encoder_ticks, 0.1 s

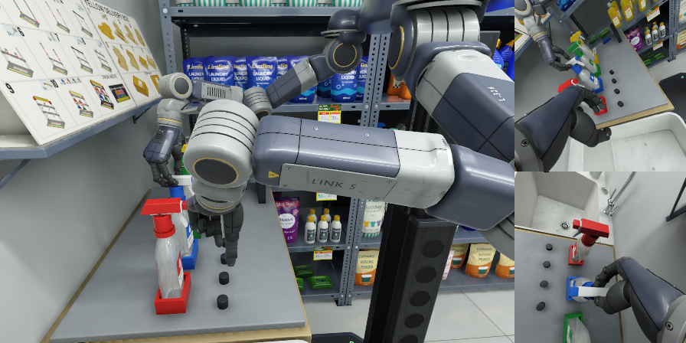R joints 8 62 -56 61 56 -82 -19, 568 -11 282, -14 -23 -96, 49 83 -27, 14, tips 8 30 124, 23 55 124, 8 64 126, -10 42 56, -22 42 51. L joints 79 63 -84 92 97 -81 -67, 416 294 282, 0 0 -100, -24 97 0, 38, tips 15 -20 124, 23 -73 125, 6 -73 125, -10 -41 66, -21 -39 60. Torso joints 826. Base. Camera 383 679 563, -5 -93 -36, -100 5 -1
2143,2758,1410,2742,2684,1120,1827,14,8,30,124,23,55,124,8,64,126,-10,42,56,-22,42,51,2948,2761,1097,3094,3146,1121,1289,38,15,-20,124,23,-73,125,6,-73,125,-10,-41,66,-21,-39,60,826,0,0,2048

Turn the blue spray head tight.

2134,2769,1412,2721,2705,1110,1763,17,7,28,124,23,56,124,6,65,126,-10,41,56,-22,41,52,2948,2761,1097,3094,3147,1121,1289,38,16,-21,124,23,-73,125,6,-73,125,-10,-41,67,-21,-39,60,826,0,0,2048
